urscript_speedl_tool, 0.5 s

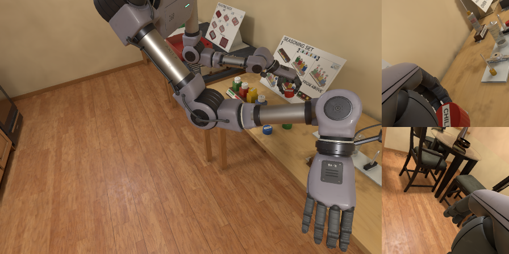R 239 486 244, 11 99 -8, -40 -3 -92, 96, tips 15 -12 123, 26 105 124, 5 106 125, -16 106 122, -40 102 103. L 399 658 973, 22 98 -4, -92 22 32, 37, tips 15 -19 124, 23 -71 125, 5 -70 125, -12 -42 56, -28 -40 52. Base. Camera 809, -8 64 76, 99 13 0

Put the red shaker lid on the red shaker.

speedl(in_tool([0.000, 0.000, 0.000, 0.00, 0.00, 0.00]), a=5) # right
rq_move(0) # right
set_thumb([0.000, 0.000, 0.000]) # right
set_index([0.000, 0.000, 0.000]) # right
set_middle([0.000, 0.000, 0.000]) # right
set_ring([0.000, 0.000, 0.000]) # right
set_little([0.000, 0.000, 0.000]) # right
speedl(in_tool([-0.092, 0.147, -0.033, -0.05, -0.07, -1.76]), a=5) # left
rq_move(196) # left
set_thumb([0.000, 0.000, 0.000]) # left
set_index([0.000, 0.000, 0.000]) # left
set_middle([0.000, 0.000, 0.000]) # left
set_ring([0.000, 0.000, 0.000]) # left
set_little([0.000, 0.000, 0.000]) # left
set_base([0.000, 0.000, 0.000])
